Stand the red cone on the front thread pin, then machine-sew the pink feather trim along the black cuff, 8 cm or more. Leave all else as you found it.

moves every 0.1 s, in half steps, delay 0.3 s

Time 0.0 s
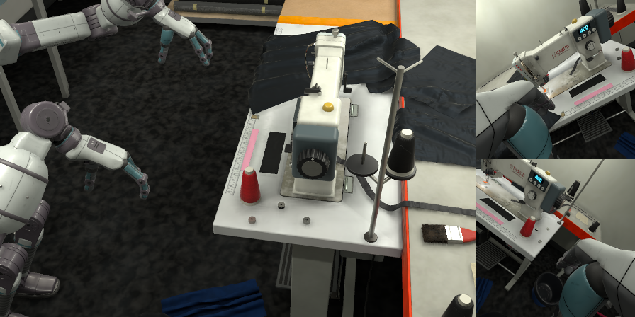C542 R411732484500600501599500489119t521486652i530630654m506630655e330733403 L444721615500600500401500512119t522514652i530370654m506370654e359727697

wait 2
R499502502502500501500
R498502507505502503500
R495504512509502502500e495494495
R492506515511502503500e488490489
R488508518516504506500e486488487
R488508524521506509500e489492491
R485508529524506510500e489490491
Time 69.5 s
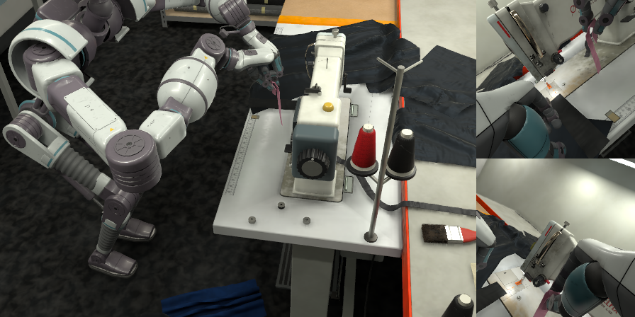C542 R515735598542590506588457521000t521543654i525564655m509556579e427707480 L506762647495600496407496537025t521465653i530419655m506419655e453733767

R544512577504528480500e576536612 L526480563494536492500
R542516569504524480500e561534604 L526482563496536491500
R545516561504524480500e551528597 L526482563496536491500
R544518554503522483500e543528595 L525484561494534492500
R541512538501516488500e529518566 L526482559494532492500
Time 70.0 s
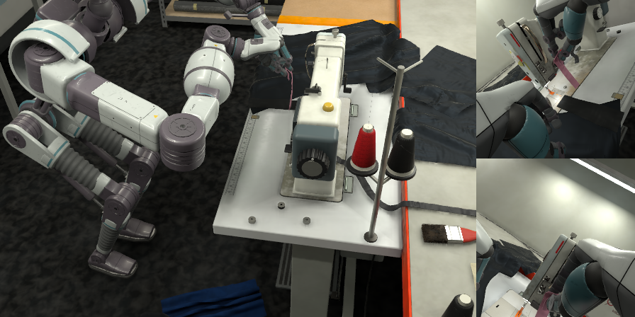C542 R527738623559581498581441494000t521543654i525564655m509556579e452717509 L513756664501600493426505567025t521465653i530419655m506419655e436715783

R534508519501508493500e515508535 L523484553496530491500
R529504504 L516488539497524495500
R523502498 L509492524498516496500
R519502498500500500500 L506496513
R513502498
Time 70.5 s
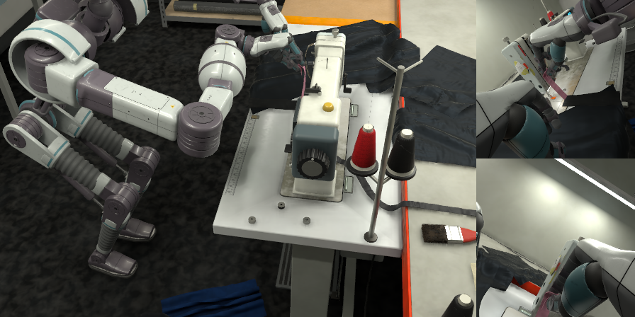C542 R538741632566575491573434482000t521543654i525564655m509556579e461723528 L520752678507599488449514585025t521465653i530419655m506419655e426701788

hold
hold
R500500500
hold
hold
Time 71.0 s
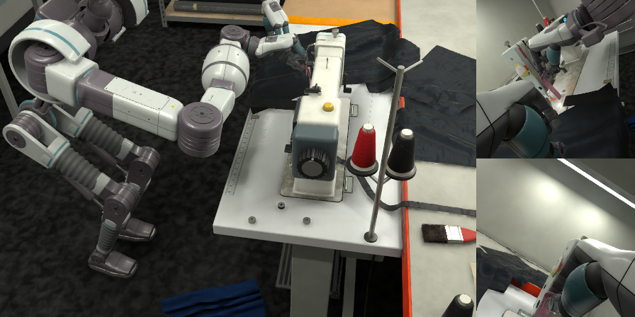C542 R541741632566575491572434482000t521543654i525564655m509556579e461723529 L521751680507599487453515587025t521465653i530419655m506419655e425700789

hold
hold
hold
hold
hold
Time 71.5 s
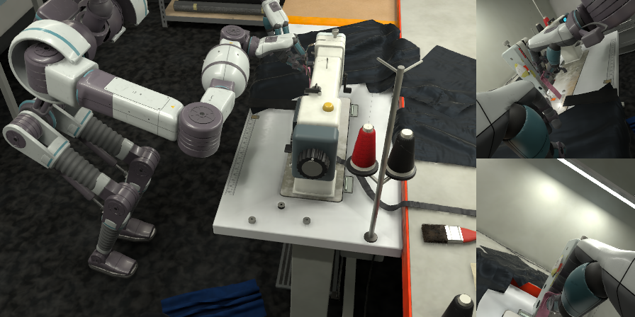C542 R541741632566574491572434482000t521543654i525564655m509556579e461723529 L521751680507599487453515587025t521465653i530419655m506419655e425700789

hold
hold
hold
hold
hold
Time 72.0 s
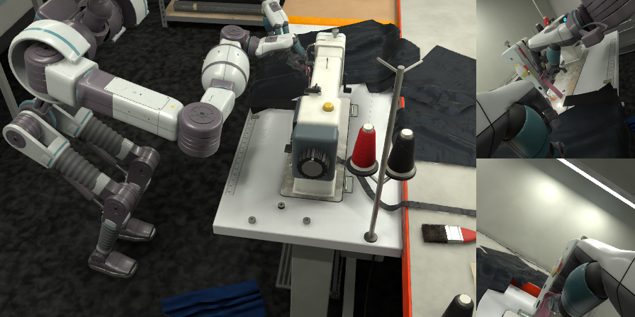C542 R541741632566574491572434482000t521543654i525564655m509556579e461723529 L521751680507599487453515587025t521465653i530419655m506419655e425700789

hold
hold
hold
hold
hold
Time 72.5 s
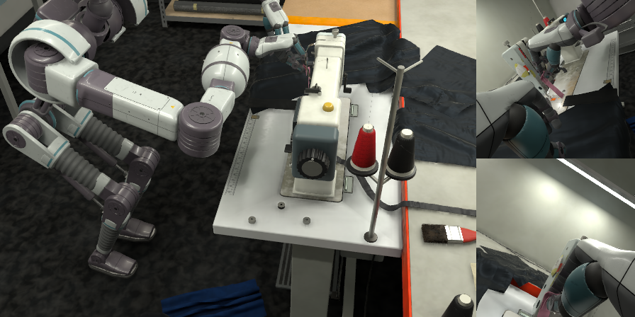C542 R541741632566574491572434482000t521543654i525564655m509556579e461723529 L521751680507599487453515587025t521465653i530419655m506419655e425700789

hold
hold
hold
hold
hold
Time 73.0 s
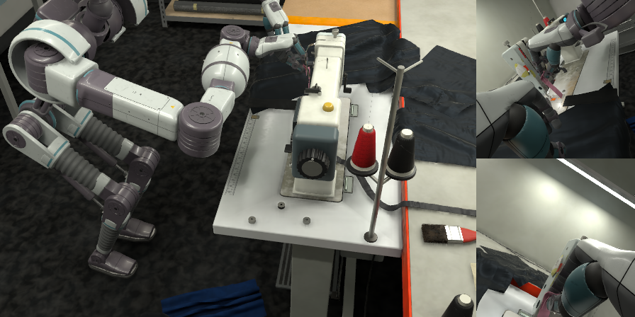C542 R541741632566574491572434482000t521543654i525564655m509556579e461723529 L521751680507599487453515587025t521465653i530419655m506419655e425700789

hold
hold
hold
hold
hold
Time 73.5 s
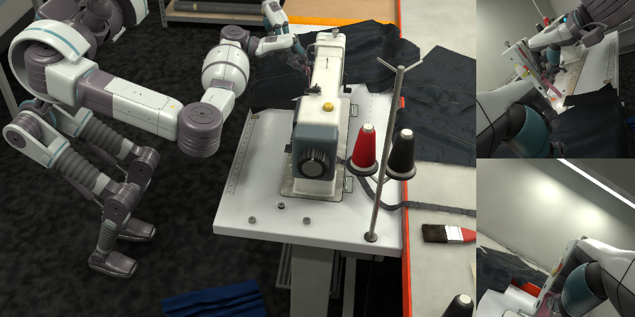C542 R541741632566574491572434482000t521543654i525564655m509556579e461723529 L521751680507599487453515587025t521465653i530419655m506419655e425700789

hold
hold
hold
hold
hold
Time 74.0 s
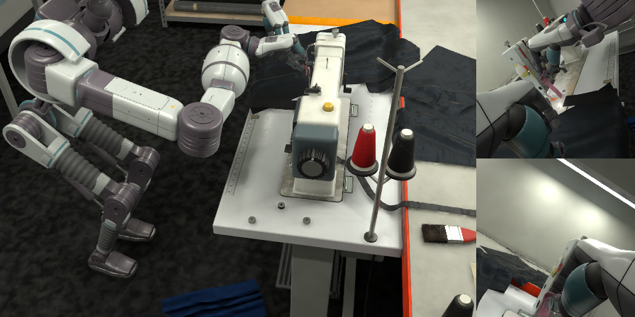C542 R541741632566574491572434482000t521543654i525564655m509556579e461723529 L521751680507599487453515587025t521465653i530419655m506419655e425700789

hold
hold
hold
hold
hold
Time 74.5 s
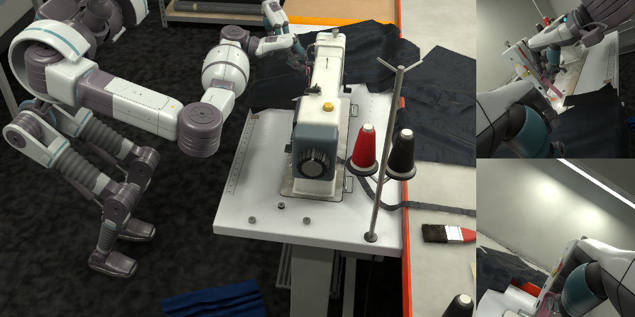C542 R541741632566574491572434482000t521543654i525564655m509556579e461723529 L521751680507599487453515587025t521465653i530419655m506419655e425700789

hold
hold
hold
R500498500500498500500
R503498501500496500500
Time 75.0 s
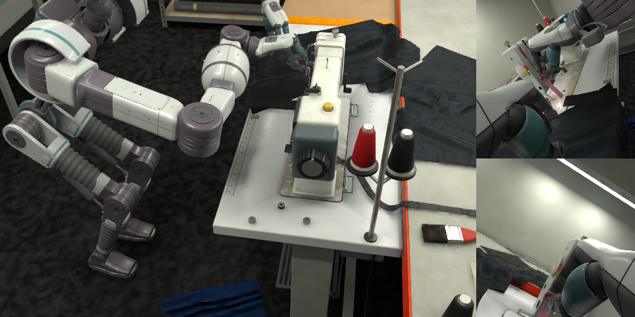C542 R541741632566574491572434482000t521543654i525564655m509556579e461723529 L521751680507599487453515587025t521465653i530419655m506419655e425700789

R504500503502492499500
R504500505502490499500
R504500505501488497500e493492481
R506498504501488497500
R504500503502490499500
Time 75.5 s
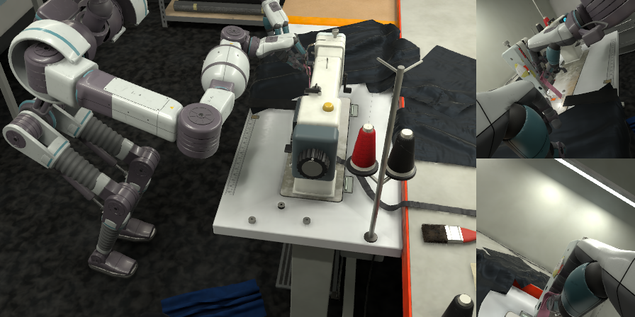C542 R542741633567574494573433484000t521543654i525564655m509556579e461723527 L521751680507599487453515587025t521465653i530419655m506419655e425700789

R504500503
R503500501500496500500
R500500500
R491506500
R479514501
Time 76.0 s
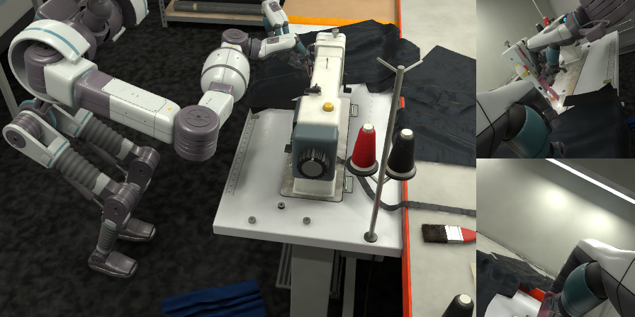C542 R543741634568574499573433489000t521543654i525564655m509556579e460722524 L521751680507599487453515587025t521465653i530419655m506419655e425700789

R460530504501500502500e495518498
R447542505500500504500e494522496
R448546503499498516500e493518495
R457542498500498529500e494512492
R469538495501498535500e494506492
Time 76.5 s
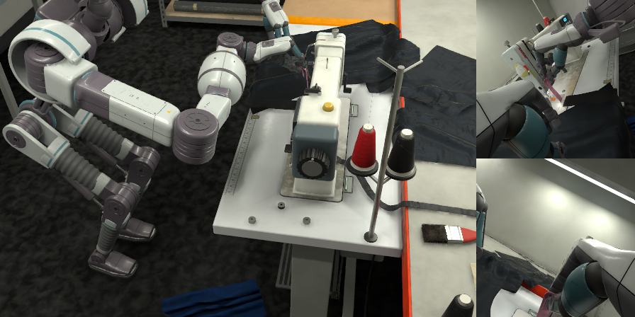C542 R537745634567574500574433490000t521543654i525564655m509556579e459724523 L521751680507599487453515587025t521465653i530419655m506419655e425700789

R471540494499496536500e494502492
R475538494498496537500
R475540494498496537500
R478540495498498537500
R478540495498498537500e500504500
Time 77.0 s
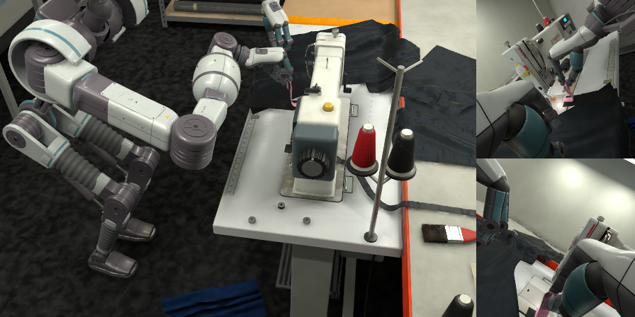C542 R526756634547588502588454492000t521543654i525564655m509556579e457727521 L521751680507599487453515587025t521465653i530419655m506419655e425699789

R476542496499498534500e501504502
R476542496500498531500e499506503
R478538500498498523500
R481530502497498517500
R486522502498500510500
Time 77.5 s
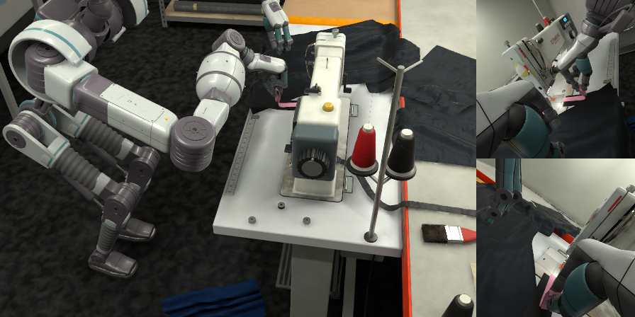C542 R519768633517599501598483495000t521543654i525564655m509556579e456729521 L521751680507599487453515587025t521465653i530419655m506419655e425700789

R491514500499500507500
R496506500
hold
hold
Rt502513496i502490496m500500501 L487504500501504502500t500497500i500505500m500504500
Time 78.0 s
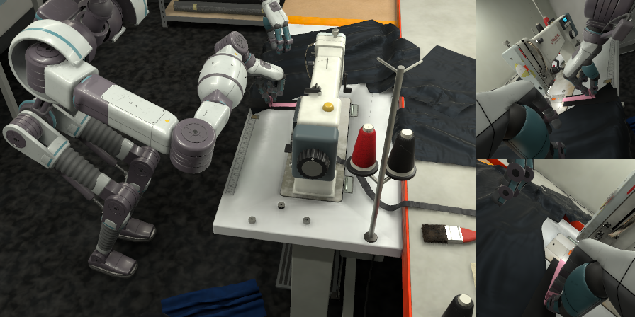C542 R514774633506600500600494496000t521543654i525564655m509556579e456731522 L521751680507599487453515587025t521465653i530419655m506419655e425700789

Rt501505498i500501499m499499506 L470510497500510504500t500496500i500507500m500505500
Rt500495499i498513500m499499511 L443518496502518508500t500496500m500506499
Rt500493499i497519501m499501509 L420524496503524510500t500496500i500507499m500506499
R500494500t501492500i497523501m500500508 L404528495502528513500t500496500i500507499m500505500
R500486500i499510499m500499504 L399530493502532513500m500504500
R500472500t500498500i500502499m500499503 L398532491502532513500t500496500i500505500m500504500
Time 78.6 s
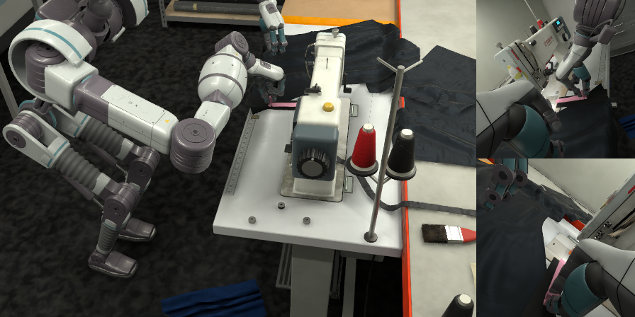C542 R514774633505600500600495496000t521542654i525563655m509555582e456731522 L516753680504599487457514589018t521462653i530424655m506423655e423697789

R496460497500498500500 L397538489502530514500t500496500i500504500m500505500
R487452491500492500500i500499500e500470482 L402548485500526513500t500496500i500504500
R473456482499482503500e490468465 L413558480495522509500t500496500m500505500
R463466473498474505500e478474450 L426574471491514504500t500496500
R456476468499470507500i500499500e470482443 L441586466488504499500t500496500
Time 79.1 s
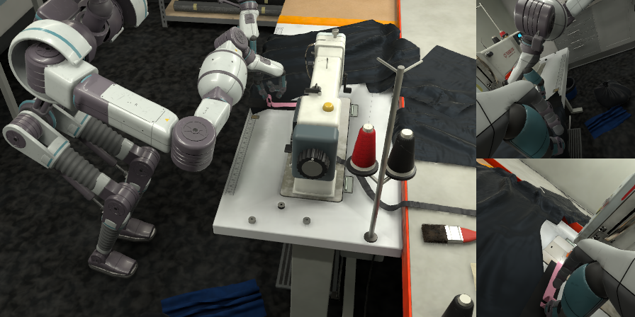C542 R514770633505600500600495496013t521535653i523582655m508554592e457729522 L491760679492599490480509598005t521457653i530433654m506430654e417689791

R456484468501470506500 L461596461484496494500t500499500m501500500
R460486473501472506500 L476598458483490493500t500496499i500503499m500501500
R471488481500480504500 L484598457482486491500t501493497i500506498m500503499
R483494488499488503500 L486600458481484489500t501491497i499507498
R493498495 L486600458481484487500t500498499i500502499m500501500
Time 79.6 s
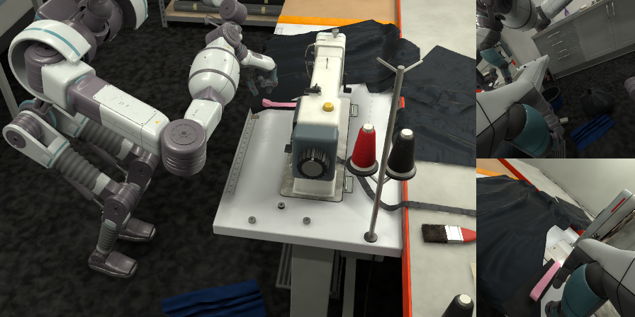C542 R505760626502600500598498518012t521535653i523581655m508555593e451723510 L471781670488598483491516598000t521452653i530435655m506436654e418691791

R498500496501498502500 L487598460481484489500m500499500
L491576467487488491500i500502499
L493552477490492494500
L496538482493494495500
L496538482493494495500
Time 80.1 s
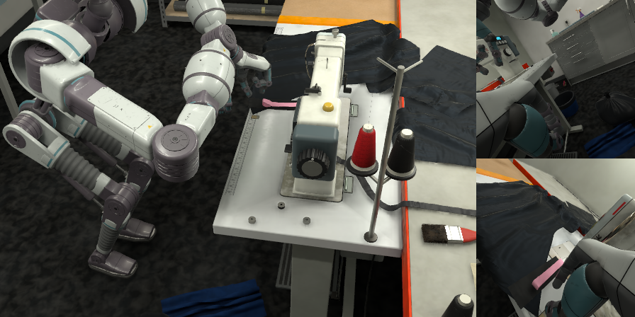C542 R500759623501600500596499528012t521535653i523581655m508555593e448722504 L468803660498595468482531593000t521450653i530436654m506438654e423707789

L496540482493494495500
L494540483493494495500e484556494
L496540482493494495500
L497540479493492495500
L495542480492492497500
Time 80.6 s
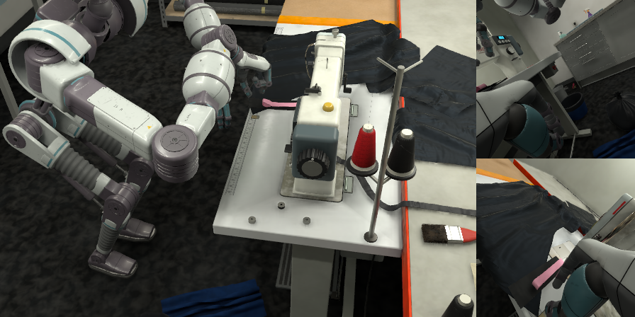C542 R500759623500600500596500529012t521535653i523581655m508555593e447723504 L467816653506591460477540589000t521451653i530436654m506437654e423720788

L498542481491494495500
L503554470489492492500
L512568456487488491500
L524570444482486491500
L541560438481488489500
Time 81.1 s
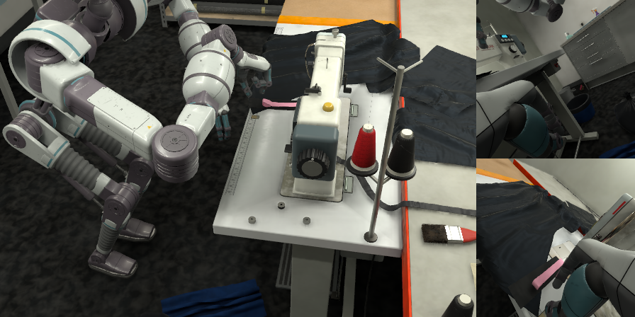C542 R500759623500600500596500528012t521535653i523581655m508555593e447723504 L466827648511588454473547584000t521451653i530436654m506437654e414738785

L554548436483488488500e435638411
L567534437485490487500e455620406
L570526438486492489500e477602407
L574520438488492488500
L574518438489492490500
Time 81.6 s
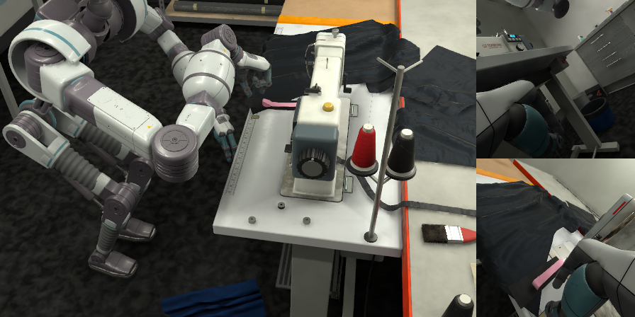C542 R500759623500600500596500528012t521535653i523581655m508555593e447723504 L475843633525579443470562573000t521451653i530436654m506437654e395774769

L574518438487492491500
L574518438487492491500e509570394
L574520438489492490500e512562392
L573518440489494490500e517554392
L568518443487494491500e519548391
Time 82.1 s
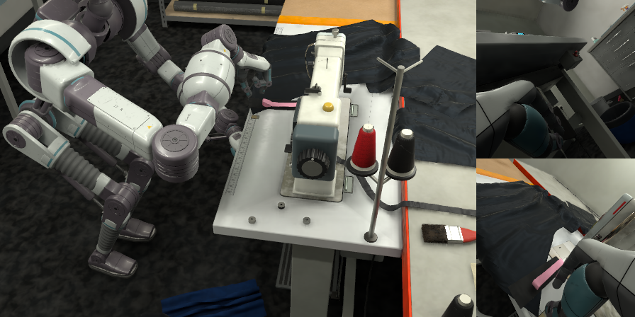C542 R500759623500600500596500528012t521535653i523581655m508555593e448723504 L492848618535569437472572563000t521451653i530436654m506437654e393798744

L555514453489494492500e517534410
L540510468493494495500
L521506483
hold
L502498499
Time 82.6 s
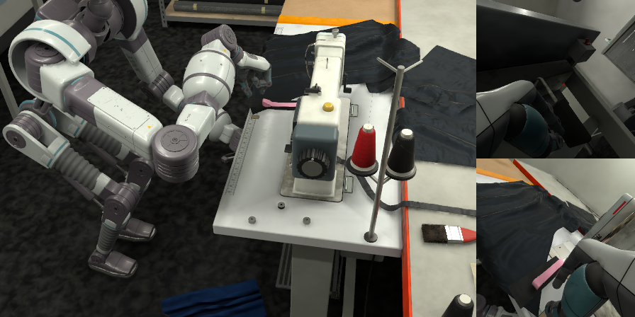C542 R500759623500600500596500528012t521535653i523581655m508555593e448723504 L512852602544557431475582552000t521451653i530436654m506437654e397811716

hold
hold
Rt507503501i500505501m500500502
Rt537518496i499531500m499500520
Rt559541481i502566488m497539557
Rt556562460i510579473m496604551
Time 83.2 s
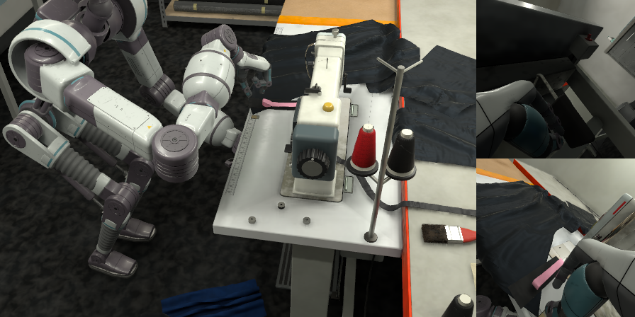C542 R500759623500600500596500528012t521535653i523581655m508555593e447723504 L515853599546556431475583550000t521451653i530436654m506437654e398812712

Rt524570447i511560471m499628513
Rt493558453i510529480m501593481
Rt486532474i506510491
Ri504506493m501512488
Rt494504498i503506493m500508493
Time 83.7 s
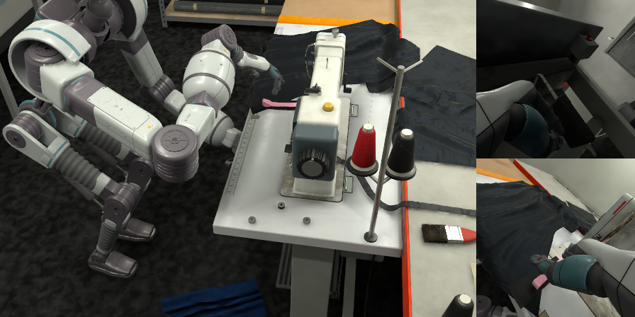C542 R500759623500600500596500528034t587583628i528654640m505620657e447723504 L515853599546556431475583551000t521451653i530436654m506437654e398812712

R502508499500498500500t496501501 L498502496
R506518499500496500500t497501501m500502498 L496504491
R513538498500492500500t499500500m500501499 L492508479
R520560495500488500500m500502497e488524493 L491510467
R522576494500486500500m500502497e483534493 L490510460
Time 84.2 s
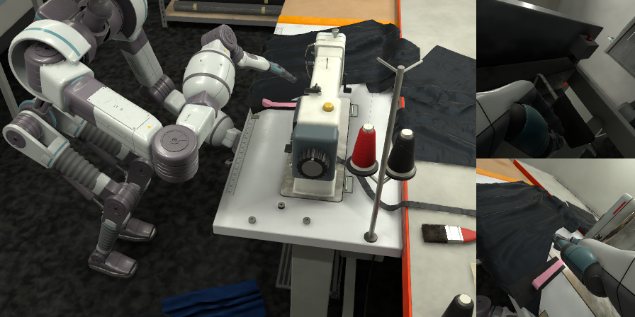C542 R500759623500600500596500529035t573628592i538676620m506690626e447723504 L515853599546556431475583551000t521451653i530436654m506437654e398812712

R523576493500488500500m500502497e483534493 L491504462
R516566497500492500500m500502497e485532496 L489500463
R508554498502496499500m500503496e488526497 L489500459
R502538499502498499500e490522498 L490498460
R499524498 L488496461t501496499i501498501
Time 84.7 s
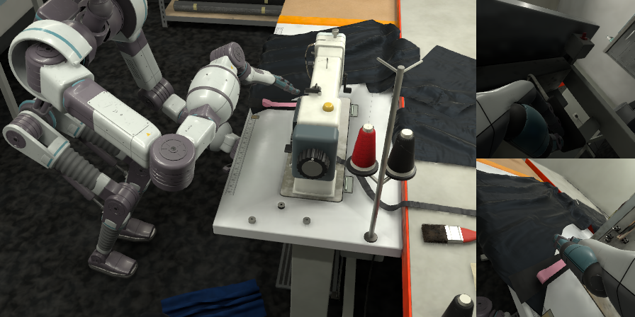C542 R505774622500600500592500538034t572628592i538677620m506688629e444730503 L513855593546556431475583551000t521452653i530438654m506437654e397814707

R499510498 L488496466t501496499
R499504498 L489496472t501496499i501496501
L490496478t501496499
hold
Lt501496499i501495502
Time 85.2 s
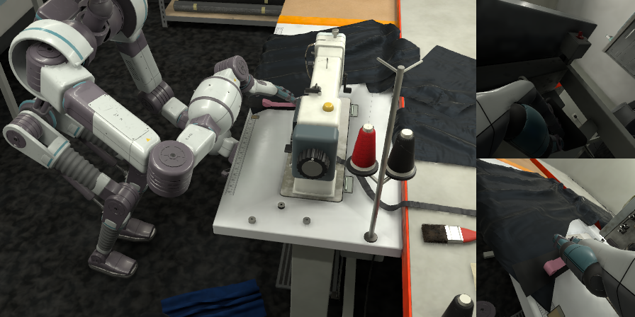C542 R506783622500600500592500540034t572628592i538677620m506687629e442734502 L512854586547556432475582551000t520454653i530441653m506437654e397815703

Lt501497499
hold
Li501494502
L491498486
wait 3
Lt500497498
R499500498 Li502493502
R499502498
Lt501497499
R497502499
R499502498m500504495
